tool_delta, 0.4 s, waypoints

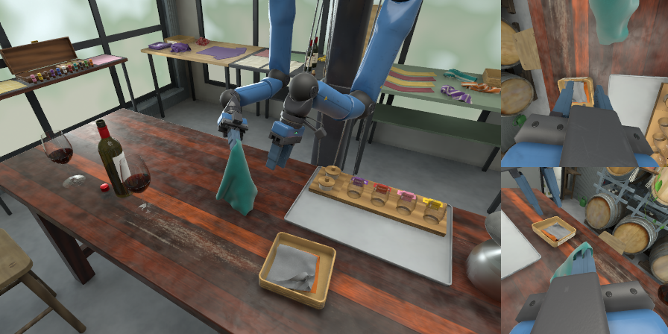R -57 484 779, 11 34 -93, -87 -43 -26, 2. L 69 471 664, -30 93 -21, 64 35 68, 40. Base. Camera 724, -1 59 81, 100 1 0

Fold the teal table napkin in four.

R514523484502481480502 L509529512513511472496 B500500500
